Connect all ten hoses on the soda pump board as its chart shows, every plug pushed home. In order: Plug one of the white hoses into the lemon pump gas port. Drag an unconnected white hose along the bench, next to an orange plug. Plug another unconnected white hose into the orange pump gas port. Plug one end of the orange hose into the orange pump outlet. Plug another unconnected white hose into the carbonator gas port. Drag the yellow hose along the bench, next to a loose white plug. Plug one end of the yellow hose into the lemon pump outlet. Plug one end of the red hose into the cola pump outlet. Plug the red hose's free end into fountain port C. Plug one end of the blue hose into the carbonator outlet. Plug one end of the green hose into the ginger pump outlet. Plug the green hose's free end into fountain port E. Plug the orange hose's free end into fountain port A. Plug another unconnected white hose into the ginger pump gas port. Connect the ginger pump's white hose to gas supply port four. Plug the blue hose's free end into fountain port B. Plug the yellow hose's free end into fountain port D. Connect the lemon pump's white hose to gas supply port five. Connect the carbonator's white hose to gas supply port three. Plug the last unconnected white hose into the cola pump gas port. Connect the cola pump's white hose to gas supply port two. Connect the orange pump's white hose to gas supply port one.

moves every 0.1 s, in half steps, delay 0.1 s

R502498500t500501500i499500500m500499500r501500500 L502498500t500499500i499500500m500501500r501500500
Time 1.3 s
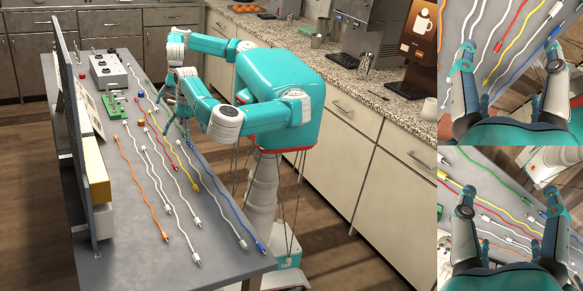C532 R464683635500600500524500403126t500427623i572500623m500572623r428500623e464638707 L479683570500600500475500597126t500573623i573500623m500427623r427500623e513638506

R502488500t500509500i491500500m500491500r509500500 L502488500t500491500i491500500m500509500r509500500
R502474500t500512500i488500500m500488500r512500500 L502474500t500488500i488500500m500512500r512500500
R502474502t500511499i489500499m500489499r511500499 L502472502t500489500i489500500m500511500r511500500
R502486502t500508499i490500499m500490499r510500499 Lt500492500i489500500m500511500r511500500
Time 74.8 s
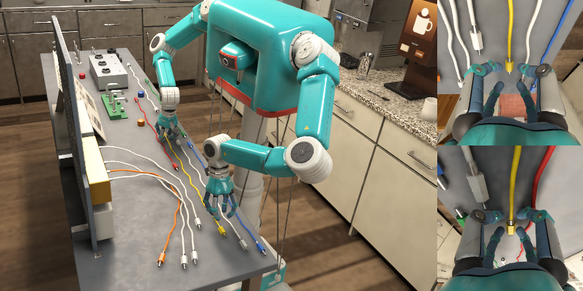C532 R457716617491597522408484536030t500479622i522500622m500523623r477500623e449638672 L513704485509597478537517591036t500525623i526500623m500475623r475500623e562631454

Rt500503501i497500501m500495500r505500500
Rt500503501i496500501m500495500r505500500
Rt500504501i496500501m500495500r505500500
Rt500504501i496500501m500500499r501500500
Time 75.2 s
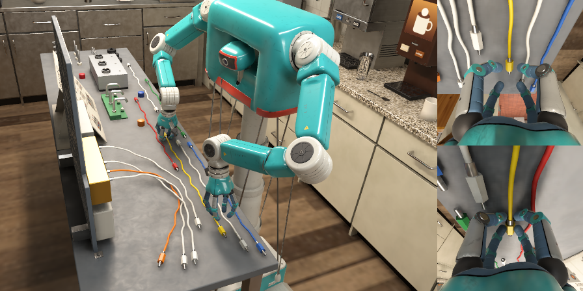C532 R457717617491597522408484537021t500484623i517500623m500518624r482500624e449638672 L513704485509597478537517591036t500525623i526500623m500475623r475500623e562631454

Rt500504500i496500500m500500499r500500499
Rt500501500i499500500m500497499r503500499
R498504504t500506496i490500495m500486495r514500494
Rt500507496i489500494m500485494r515500494
Rt500508496i488500494m500485493r515500493
Rt500508496i487500494m500485493r515500493
Rt500509495i486500492m500483492r517500492
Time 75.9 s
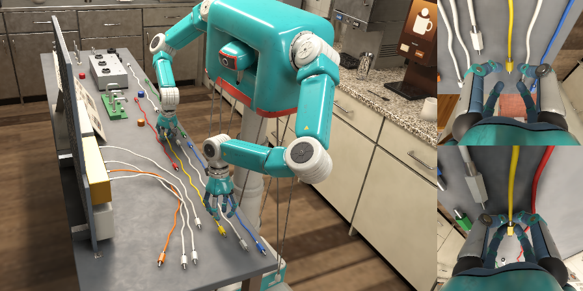C532 R457717617491597522408483536015t500488622i513500622m500516623r485500623e449639672 L513704485509597478537517591036t500525623i526500623m500475623r475500623e562631454

Rt500510495i485500492m500482491r518500491
Rt500511494i484500491m500481490r519500490
R498500504i483500490m500480489r520500489
R498484504t500512493i481500489m500479488r521500488
R500464502500498500500t500513492i480500488m500477487r522500487
R500440500500490502500t500514492i479500487m500476486r524500486
R500426500500480502500t500515491i478500486m500475485r525500485e474464506
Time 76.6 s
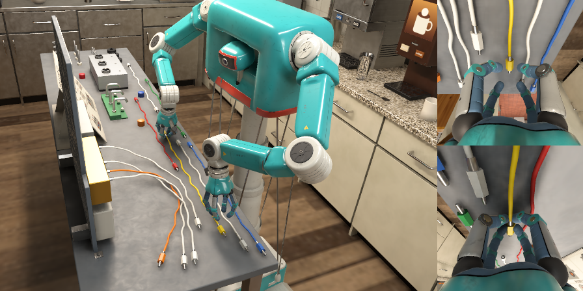C532 R456713618491597522408483536014t500489622i512500622m500516623r485500623e448637673 L512704485509597478537517591036t500525623i526500623m500475623r475500623e562631454

R498430496500472500500i477500485m500474484r526500484
R494442490500466500500t500516490i476500484m500473483r527500483
R488456480500464500500i475500483m500472482r528500481
R482468470500464500500t500517489
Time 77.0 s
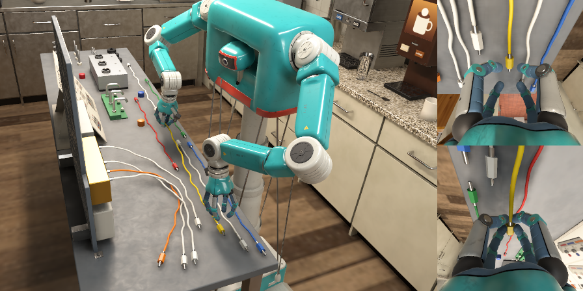C532 R455699616486597520403482517014t500489622i512500622m500516623r485500623e443630673 L512704485509597478537517591036t500525623i526500623m500475623r475500623e562631454

R476478462500464500500
R471484456500464500500
R469488450500462500500
R467492450500462500500
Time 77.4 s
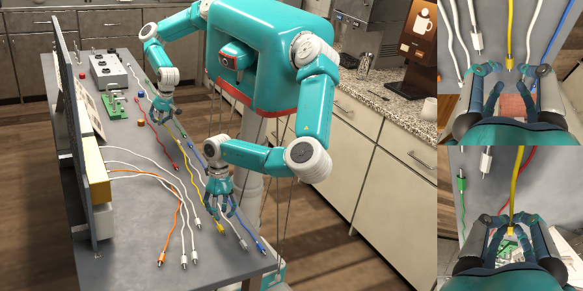C532 R450694608481597515402482490014t500489622i512500622m500516623r485500623e438627667 L512704485509597478537517591036t500525623i526500623m500475623r475500623e562631454

R467494448500464500500
R465494448500464500500e480484460
R465494448500464500500e480482460
R465494446498464500500e484484464
